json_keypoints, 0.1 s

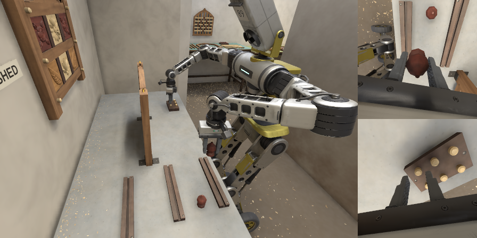R 389 -469 76, 0 0 -100, -34 -94 0, 32. L 356 270 222, 0 0 -100, 99 -17 0, 37. Base. Camera 602 776 695, -19 -83 -53, -98 20 3
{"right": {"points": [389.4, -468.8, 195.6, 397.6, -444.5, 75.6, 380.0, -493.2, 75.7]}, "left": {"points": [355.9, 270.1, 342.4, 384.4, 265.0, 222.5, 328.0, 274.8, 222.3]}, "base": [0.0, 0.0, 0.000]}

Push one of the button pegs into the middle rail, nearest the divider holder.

{"right": {"points": [388.3, -470.6, 193.5, 396.9, -446.3, 73.5, 379.2, -495.1, 73.6]}, "left": {"points": [355.9, 270.2, 342.4, 379.6, 265.9, 222.4, 332.8, 274.0, 222.3]}, "base": [-0.3, 0.0, 0.000]}
